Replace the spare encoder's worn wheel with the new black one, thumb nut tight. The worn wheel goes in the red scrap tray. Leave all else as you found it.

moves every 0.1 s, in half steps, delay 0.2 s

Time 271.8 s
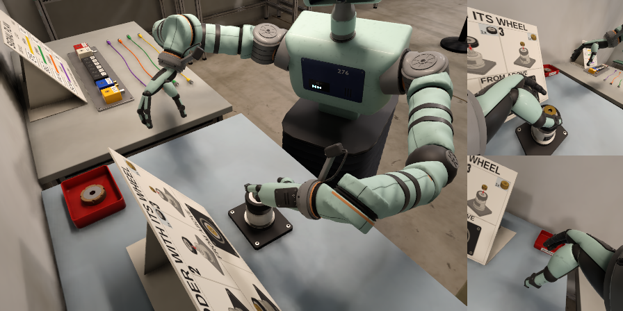C540 R455608418517591462410499456070t513498605i518581606m504581606e448594512 L510617370485558580598501518033t513492605i513428605m506464559e595619378

L529458523474500495500
L523466519480500497500
L515480511488502499500
L506492504
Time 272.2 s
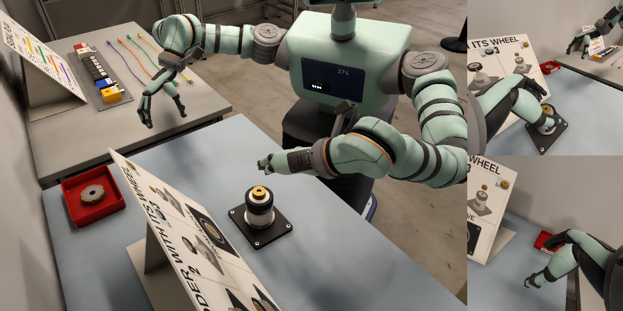C540 R455608418517591462410499456070t513498605i518581606m504581606e448594512 L516608374488575565598500519032t513491604i513430605m506463562e602613376

hold
hold
hold
hold
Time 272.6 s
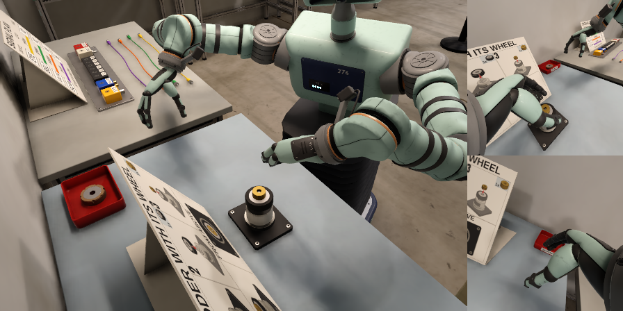C540 R455609418517591463410499456070t513498605i518581606m504581606e448594512 L518606375489579560598500518032t513491604i513430605m506463562e604611375

hold
hold
hold
hold
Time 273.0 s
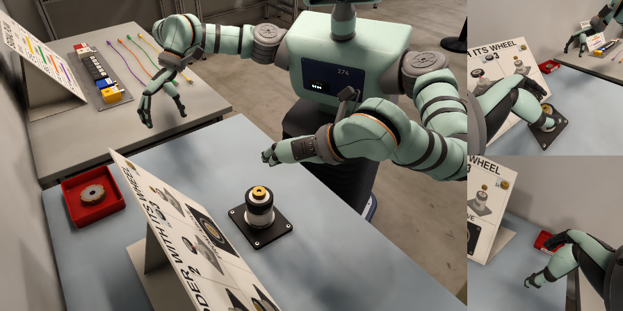C540 R455608418517591462410499456070t513498605i518581606m504581606e448594512 L518606375489579561598500518032t513491604i513430605m506463562e604611375

hold
hold
hold
hold
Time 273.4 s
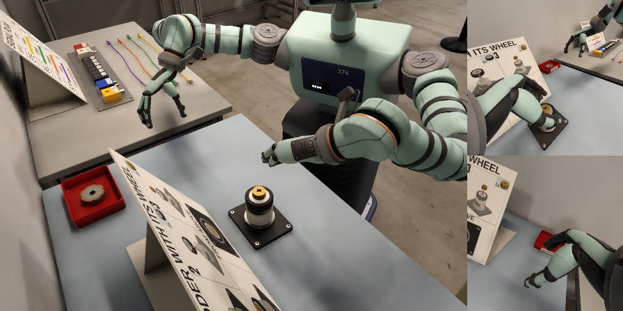C540 R455608418517591463410499456070t513498605i518581606m504581606e448594512 L518606375489579561598500518032t513491604i513430605m506463562e604611375

done
